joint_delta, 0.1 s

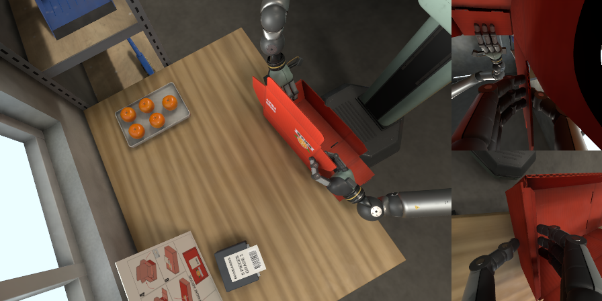R joints 90 42 -113 97 -48 13 52, 527 -134 829, -3 42 -91, -6 90 42, 29, tips 0 -21 144, 23 25 146, 0 26 147, -23 27 147. L joints 46 47 -92 73 42 53 -15, 591 134 918, 31 -92 23, 94 33 6, 0, tips 0 8 142, 23 -10 146, 0 -7 145, -23 -5 144. Torso joints 722. Base. Camera 860 210 1716, -4 -29 -96, -87 47 -11

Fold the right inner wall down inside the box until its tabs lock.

R507488497503483485511481t500507499i500494499m500494499r500493499 L499500501499502500499500t500480488i500516493m500512494r500509496 B500500500
